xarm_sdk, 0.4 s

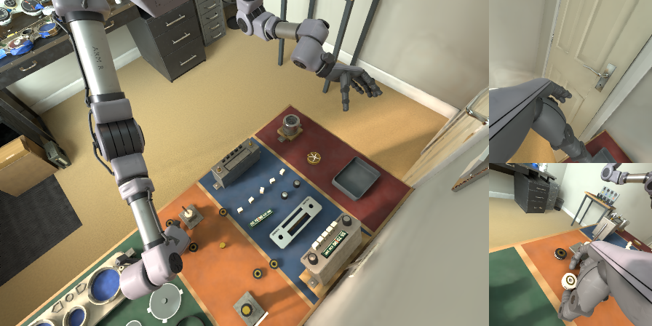R 370 -442 0, -16 -7 -98, -43 90 1, 24, tips 15 20 109, 23 74 110, 5 43 75, -11 40 66, -27 37 59. L 495 254 191, 79 -21 -58, -26 -97 -1, 96, tips 15 12 123, 26 -105 124, 5 -106 125, -16 -106 122, -40 -102 103. Base. Camera 681 -345 778, -41 28 -87, 67 73 -8
right.set_servo_cartesian([369.9, -442.4, 0.0, 179.7, -10.1, -154.6])
right.set_gripper_position(212)
right.move_thumb(15.4, 19.5, 108.7)
right.move_index(23.3, 73.7, 109.7)
right.move_middle(5.0, 43.4, 74.6)
right.move_ring(-11.3, 39.7, 66.4)
right.move_little(-27.0, 37.4, 59.5)
left.set_servo_cartesian([495.3, 254.3, 190.5, -179.0, -54.8, -15.9])
left.set_gripper_position(850)
left.move_thumb(15.0, 12.0, 123.1)
left.move_index(25.9, -105.4, 124.4)
left.move_middle(5.0, -106.2, 125.3)
left.move_ring(-16.1, -106.4, 121.7)
left.move_little(-39.7, -102.0, 103.2)
base.move(0.0, 0.0, 0.0)

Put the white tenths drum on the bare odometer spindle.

right.set_servo_cartesian([369.7, -442.7, -3.0, 179.7, -10.0, -154.6])
right.move_thumb(15.5, 19.4, 108.7)
right.move_index(23.6, 73.6, 109.7)
right.move_middle(5.0, 43.4, 74.5)
right.move_ring(-11.2, 39.8, 66.3)
right.move_little(-26.9, 37.4, 59.4)
left.set_servo_cartesian([495.4, 254.2, 190.6, -179.0, -54.8, -15.9])
